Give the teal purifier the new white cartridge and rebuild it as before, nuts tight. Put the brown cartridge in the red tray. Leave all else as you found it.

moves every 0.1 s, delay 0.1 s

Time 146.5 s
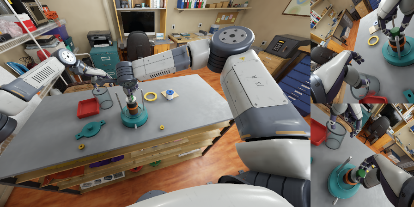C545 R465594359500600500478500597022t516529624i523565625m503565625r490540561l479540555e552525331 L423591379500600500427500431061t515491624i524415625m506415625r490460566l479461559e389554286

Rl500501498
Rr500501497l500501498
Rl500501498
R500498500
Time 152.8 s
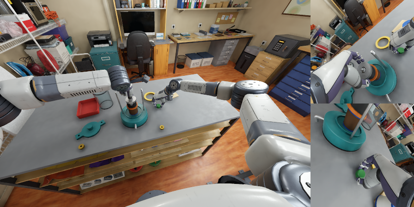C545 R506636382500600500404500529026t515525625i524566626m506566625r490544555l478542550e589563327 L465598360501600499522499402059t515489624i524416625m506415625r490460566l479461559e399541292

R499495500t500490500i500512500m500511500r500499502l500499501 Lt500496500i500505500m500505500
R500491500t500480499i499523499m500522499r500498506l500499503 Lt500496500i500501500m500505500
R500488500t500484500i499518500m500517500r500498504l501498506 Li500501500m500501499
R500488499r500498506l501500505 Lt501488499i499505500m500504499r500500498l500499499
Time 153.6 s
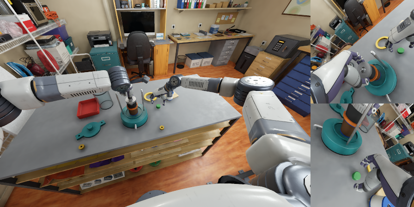C545 R505627382500600500405500533067t515506624i524587626m506587625r490540565l478540557e590558326 L465599360501600500522499402052t515486624i524419625m506419625r490460563l479461556e399541292

R497475498499506500500l500500502 Ll500500498
R495475498500507500500 L500498500r500500497l500500498
R495474497500509500500 L500491500
R495474497500509500500l501500501 L500483500t502477496r500499497l500499498
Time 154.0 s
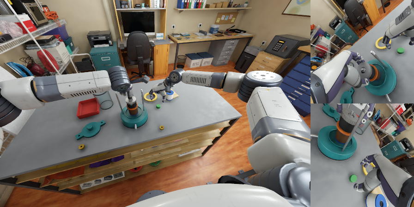C545 R504617381500600500409500541067t515506624i524587625m506587625r490540566l478540559e592553326 L465598360501600499522499402052t514487624i524420626m506419625r490460559l479461554e399541292

R495472497500510500500e501480499 L500475500
R495472497500509500500l501499501e500480499 L500472500
R494473497500509500500e499481499 L499470500t503477496r499499499l500499499
R494473497500509500500e500482498 L498469498
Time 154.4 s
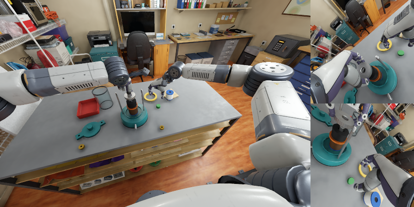C545 R502606380500600500415500552067t515506624i524587625m506587625r490540566l479539560e592545326 L465587360501600500522500402052t514487624i524420626m506419625r490459557l479460552e399536291

R494473497500510500500 L491467491
R495473497500510500500 L484466482r500499499l500499499
R494473497500510500500 L474470471e474484475
R494472496500509500500 L468479465e467489469
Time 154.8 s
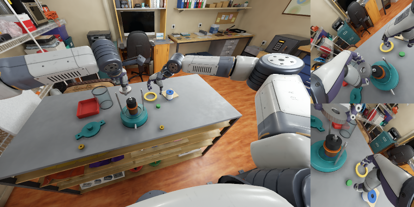C545 R500596379499600500422500563067t515506624i524587625m506587625r490540566l479539560e591539325 L460575354501600500522500402052t515487624i524420626m506419625r490458556l478458551e394530285

R494473496500509499500 L464495462e464497466
R494473497500509499500 L466512463
R494474497500509500500 L473532470
R494475497500510500500 L480545478
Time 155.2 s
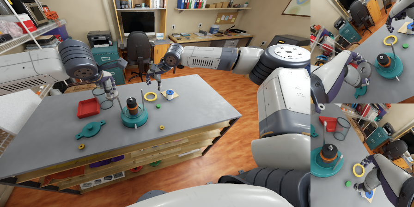C545 R498586378500600500431500572067t515506624i524587625m506587625r490540566l479539560e590533325 L448578340501600500522500402052t515487624i524420626m506419625r490458556l478458551e380532273

R492478496500510500500 L485552483
R490481495500510500500 L486554484e486525487
R486485492500509500500 L485553484e488524487
R483489490500509500500 L485552484e488524486
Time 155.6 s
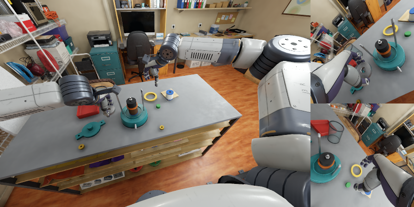C545 R494578376500600500441500581067t515506624i524587625m506587625r490540566l479539560e586528325 L442598334500600499522499402052t515487624i524420626m506419625r490458556l478458551e374542268

R480493489500509500500e481486503 L485553483e490527485
R479496489500509500500e479486503 L485553483e490527485
R478497488500509500500e486491502 L485552484e491526485
R477498487500510500500e476490504 L486548485e493524486
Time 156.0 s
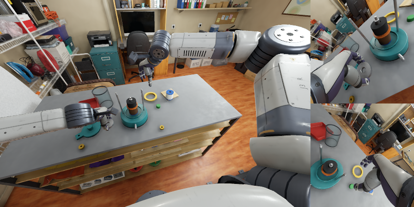C545 R486576371499600500451500587067t515506624i524587625m506587625r490540566l479539560e579523326 L436618327501600499522499402052t515487624i524420626m506419625r490458556l478458551e370552262

R476499487500510500500e473489503 L489539488
R476500487500510499500 L492529491
R477501487499509499500 L496515495
R478500488500508500500
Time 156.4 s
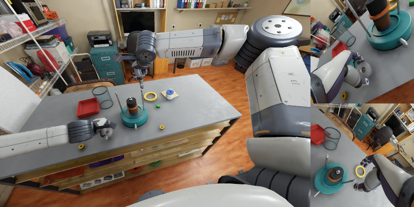C545 R477575366500600500463500593067t515506624i524587625m506587625r490540566l479539560e569519327 L433630324501600499522499402052t515487624i524420626m506419625r490458556l478458551e369558259

R478500488500508500500 L500500500
R479500488500508500500
R483500490500507500500
R487500492500505500500
